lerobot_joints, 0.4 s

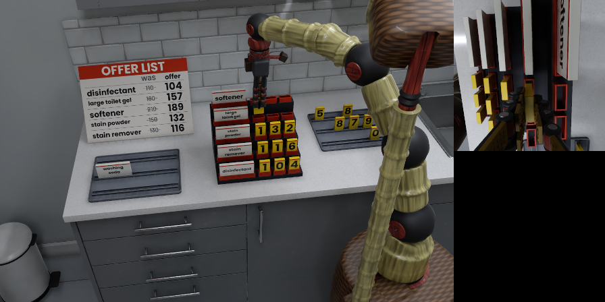R joints -11 17 14 69 0 79 -59, 660 120 238, 1 0 -100, 94 -34 1, 11. Torso joints 150. Base. Camera -540 814 1142, 70 -33 -63, -45 -89 -3
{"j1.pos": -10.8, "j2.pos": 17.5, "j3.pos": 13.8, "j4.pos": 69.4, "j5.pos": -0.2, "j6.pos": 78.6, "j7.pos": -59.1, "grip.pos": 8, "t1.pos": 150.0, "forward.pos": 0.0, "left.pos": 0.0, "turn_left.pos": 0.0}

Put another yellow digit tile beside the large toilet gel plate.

{"j1.pos": -10.7, "j2.pos": 17.4, "j3.pos": 15.0, "j4.pos": 70.7, "j5.pos": -0.2, "j6.pos": 76.1, "j7.pos": -58.7, "grip.pos": 0, "t1.pos": 150.0, "forward.pos": 0.0, "left.pos": 0.0, "turn_left.pos": 0.0}
